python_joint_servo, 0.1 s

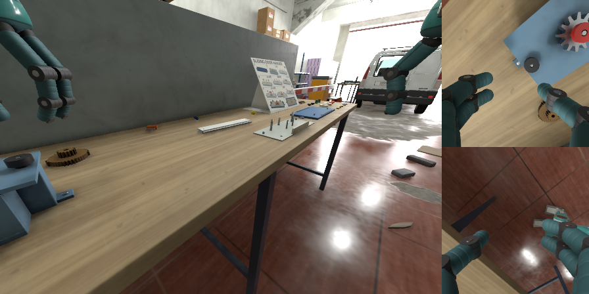R joints 73 77 -44 114 -84 101 46, 416 -284 1015, 0 0 -100, -99 -14 0, 63, tips 0 -41 146, 12 40 146, -12 39 147. L joints 75 75 -45 114 -84 101 150, 418 268 1015, 0 -1 -100, -6 100 -1, 54, tips 0 36 146, 12 -35 146, -12 -35 146. Torso joints 470. Base. Head 0 24. Camera 199 0 1056, 91 0 -40, 0 -100 0
right.servo_j([1.277, 1.346, -0.776, 1.991, -1.464, 1.761, 0.811])
right.gripper.move(0.063)
right.move_thumb(0.000, -0.041, 0.146)
right.move_index(0.012, 0.040, 0.146)
right.move_middle(-0.012, 0.039, 0.147)
left.servo_j([1.305, 1.305, -0.791, 1.987, -1.464, 1.767, 2.614])
left.gripper.move(0.054)
left.move_thumb(0.000, 0.036, 0.146)
left.move_index(0.012, -0.035, 0.146)
left.move_middle(-0.012, -0.035, 0.146)
torso.move(0.470)
base.move(0.000, 0.000, 0.000)
head.move(-0.002, 0.417)

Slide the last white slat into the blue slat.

right.servo_j([1.278, 1.342, -0.778, 1.984, -1.465, 1.762, 0.808])
right.gripper.move(0.064)
right.move_middle(-0.012, 0.040, 0.147)
left.servo_j([1.307, 1.301, -0.793, 1.981, -1.465, 1.769, 2.612])
left.move_thumb(0.000, 0.037, 0.145)
base.move(0.051, -0.015, -0.003)
head.move(-0.005, 0.417)
